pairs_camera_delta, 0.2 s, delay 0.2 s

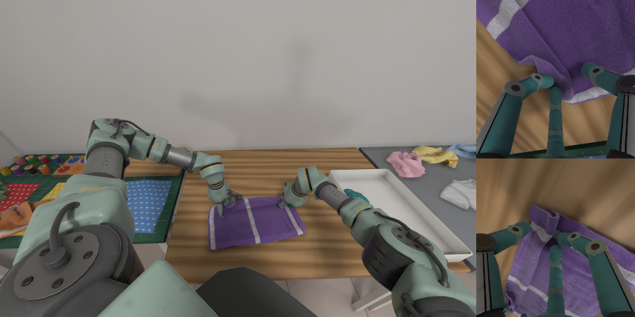R 208 191 764, -7 53 85, 3 85 -53, 31, tips 0 -46 147, 10 6 147, -10 6 147. L -63 197 753, 10 70 70, 5 70 -71, 31, tips 0 47 147, 10 -6 147, -10 -6 146. Base. Head 37 39. Camera 1443, 0 -77 -63

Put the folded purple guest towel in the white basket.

R: position x=+0 y=-24 z=-24 rotation rx=-0.6 ry=+1.7 rz=+2.8 grip=+1 thumb thumb_x=+0 thumb_y=+0 thumb_z=+0 index index_x=+0 index_y=+0 index_z=+0 middle middle_x=+0 middle_y=-1 middle_z=+1 | L: position x=+2 y=-27 z=-23 rotation rx=-0.6 ry=-2.5 rz=-2.7 grip=+1 thumb thumb_x=+0 thumb_y=+0 thumb_z=-1 index index_x=+0 index_y=+0 index_z=-1 middle middle_x=+0 middle_y=+0 middle_z=+0 | base forward=+0 left=+0 turn_left=+0.0 | head pan=-0.1 tilt=+0.0
